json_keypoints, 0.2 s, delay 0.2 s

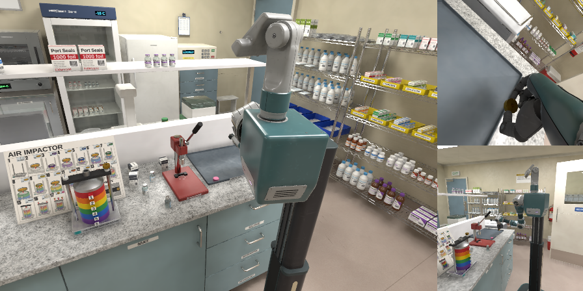R -108 -578 53, 0 1 -100, -91 -41 0, 13, tips 17 27 106, 18 65 108, 6 44 66, -10 41 60, -21 40 54. Base. Camera 302 597 789, -17 -88 -45, -99 16 5
{"arm": {"points": [-108.1, -578.7, 173.4, -93.1, -571.1, 53.4, -122.7, -584.6, 53.3], "thumb": [17.3, 26.9, 106.4], "index": [17.6, 65.3, 108.1], "middle": [6.5, 43.6, 66.2], "ring": [-9.8, 40.9, 59.6], "little": [-21.4, 40.3, 54.0]}, "base": [0.0, 0.0, 0.000]}

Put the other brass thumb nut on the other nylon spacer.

{"arm": {"points": [0.7, -524.1, 194.5, 12.5, -513.8, 74.6, -10.7, -532.8, 74.5], "thumb": [17.2, 28.1, 105.5], "index": [18.6, 61.5, 106.4], "middle": [6.5, 43.6, 66.7], "ring": [-9.9, 41.1, 59.4], "little": [-21.0, 40.4, 53.9]}}
